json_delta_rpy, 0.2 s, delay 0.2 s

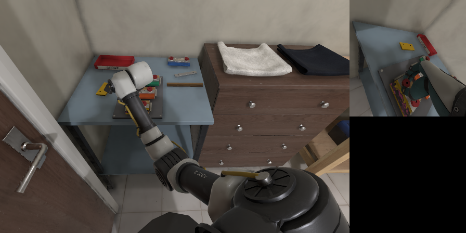R 612 -263 56, 0 -1 -100, 100 -7 0, 18, tips 16 30 124, 24 63 125, 6 63 125, -10 41 57, -22 42 52. Base. Head -39 44. Camera 86 -55 556, 51 -45 -73, -63 -77 4

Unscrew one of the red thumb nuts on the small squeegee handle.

{"arm": {"position": {"x": -0.8, "y": 0.4, "z": 0.2}, "rotation": {"roll": -0.1, "pitch": 0.0, "yaw": 23.1}, "grip": 0.03}}
